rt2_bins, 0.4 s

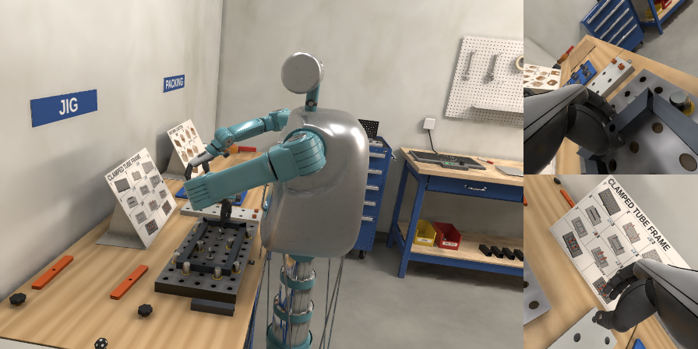R 462 -300 168, 0 0 -100, 94 35 0, 30, tips 15 24 124, 24 70 125, 7 70 125. L 307 -152 74, -1 1 -100, 3 100 1, 20, tips 16 -28 124, 24 -63 125, 6 -63 125. Base. Camera 47 1239 733, 9 -95 -30, -99 -12 10

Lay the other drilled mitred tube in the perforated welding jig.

0 128 128 128 128 128 128 175 128 128 128 128 128 128 128 128 128 127 128 120 128 128 128 242 128 128 128 128 128 128 128 128 128 128 128 128
